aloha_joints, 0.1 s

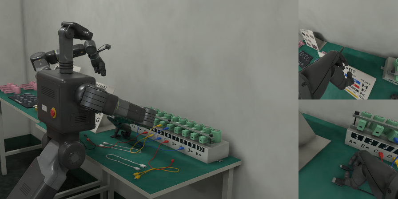R joints 67 -2 -99 83 -156 61 -70, 436 203 -2, -2 41 -91, 100 5 0, 11, tips 17 28 106, 18 66 107, 6 43 74, -10 41 66, -22 39 60. L joints 131 75 -109 105 -104 85 -97, 472 426 322, 14 -27 -95, -65 -75 11, 11, tips 18 -28 107, 17 -65 108, 7 -44 74, -10 -40 66, -21 -39 60. Torso joints 297. Base. Camera -779 -1593 776, 60 76 -25, 78 -62 1
[2.285, 1.316, -1.911, 1.840, -1.809, 1.480, -1.690, 0.12, 0.018, -0.028, 0.107, 0.017, -0.065, 0.108, 0.007, -0.044, 0.074, -0.010, -0.040, 0.066, -0.021, -0.039, 0.060, 1.173, -0.031, -1.736, 1.456, -2.720, 1.058, -1.225, 0.12, 0.017, 0.028, 0.106, 0.018, 0.066, 0.107, 0.006, 0.043, 0.074, -0.010, 0.041, 0.066, -0.022, 0.039, 0.060, 0.297, 0.000, 0.000, 0.000]

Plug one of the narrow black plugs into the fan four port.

[2.285, 1.317, -1.911, 1.840, -1.808, 1.481, -1.690, 0.12, 0.018, -0.028, 0.107, 0.017, -0.065, 0.108, 0.007, -0.044, 0.075, -0.010, -0.040, 0.065, -0.022, -0.039, 0.060, 1.170, -0.034, -1.740, 1.454, -2.727, 1.058, -1.222, 0.08, 0.017, 0.033, 0.106, 0.018, 0.062, 0.107, 0.006, 0.044, 0.074, -0.010, 0.041, 0.066, -0.021, 0.039, 0.060, 0.296, 0.000, 0.000, 0.000]
